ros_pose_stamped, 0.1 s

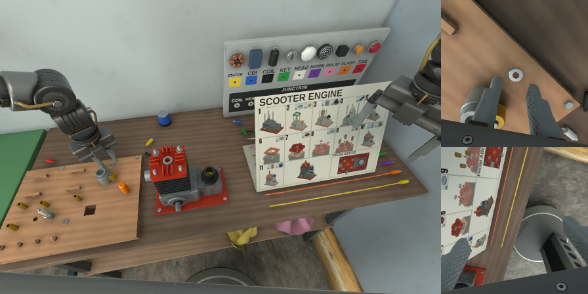R 428 -341 266, 0 0 -100, -76 -65 0, 110. L 486 398 34, 0 0 -100, 68 -73 0, 30. Base. Camera 125 4 607, 61 3 -79, 5 -100 0
right_pose: {position: {x: 0.4281, y: -0.3410, z: 0.2663}, orientation: {x: 0.909, y: -0.417, z: 0.000, w: 0.001}}
right_gripper: {position: 0.1100}
left_pose: {position: {x: 0.4863, y: 0.3978, z: 0.0339}, orientation: {x: 0.930, y: 0.368, z: 0.001, w: 0.002}}
left_gripper: {position: 0.0299}
base: {forward: 0.0000, left: 0.0000, turn_left: 0.000}

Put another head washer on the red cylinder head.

right_pose: {position: {x: 0.4283, y: -0.3409, z: 0.2662}, orientation: {x: 0.909, y: -0.417, z: 0.001, w: 0.001}}
left_pose: {position: {x: 0.4869, y: 0.3976, z: 0.0303}, orientation: {x: 0.930, y: 0.368, z: 0.001, w: 0.002}}
base: {forward: 0.0001, left: 0.0000, turn_left: 0.001}
